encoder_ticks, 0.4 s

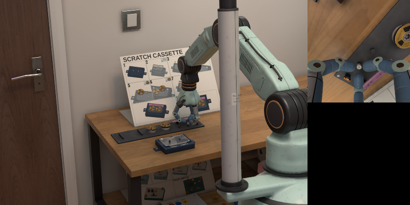R joints -8 52 69 -1 50 -8, 604 89 23, 1 0 -100, 96 29 1, 17, tips 0 -16 132, 14 8 133, -14 8 133. Torso joints 268. Camera -1219 729 879, 90 -24 -37, -27 -96 -2
1957,2640,2838,2032,2612,1953,17,0,-16,132,14,8,133,-14,8,133,268

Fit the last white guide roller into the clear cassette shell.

1957,2645,2839,2032,2604,1954,17,0,-16,132,14,8,133,-14,8,133,268
